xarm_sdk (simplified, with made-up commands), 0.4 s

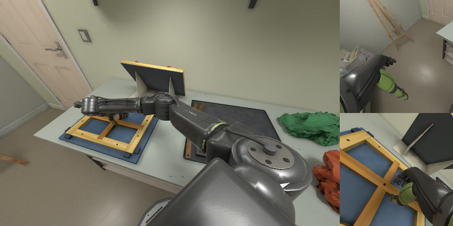R 613 -87 56, 1 1 -100, 61 -79 0, 37, tips 15 21 124, 21 73 126, 4 73 126, -13 73 121, -28 75 109. L 299 450 421, 0 0 -100, -82 -57 0, 96, tips 15 12 123, 21 -106 124, 4 -106 125, -13 -107 122, -28 -104 102. Base. Head -38 45. Camera 85 -48 549, 55 -44 -71, -62 -78 0
right.set_servo_cartesian([612.6, -87.2, 56.0, 179.9, -0.6, 37.8])
right.set_gripper_position(332)
right.move_thumb(14.9, 20.7, 124.4)
right.move_index(21.3, 73.3, 125.9)
right.move_middle(4.3, 73.1, 125.5)
right.move_ring(-12.7, 73.2, 121.3)
right.move_little(-27.7, 75.1, 109.0)
left.set_servo_cartesian([298.7, 450.0, 420.6, 179.9, -0.3, -54.9])
left.set_gripper_position(850)
left.move_thumb(15.0, 12.0, 123.1)
left.move_index(21.1, -105.7, 124.2)
left.move_middle(4.0, -106.2, 125.3)
left.move_ring(-12.5, -106.9, 121.5)
left.move_little(-28.1, -104.4, 102.2)
base.move(0.0, 0.0, 0.0)
head.move(-38.4, 45.0)

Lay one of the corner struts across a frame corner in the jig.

right.set_servo_cartesian([613.3, -87.0, 64.1, 179.9, 0.2, 37.8])
right.set_gripper_position(329)
right.move_thumb(14.7, 20.4, 124.4)
right.move_index(21.3, 73.7, 125.9)
right.move_middle(4.0, 73.7, 125.5)
right.move_ring(-12.7, 73.3, 121.3)
right.move_little(-27.8, 74.9, 108.9)
left.set_servo_cartesian([298.8, 449.8, 420.6, 179.9, -0.3, -54.9])
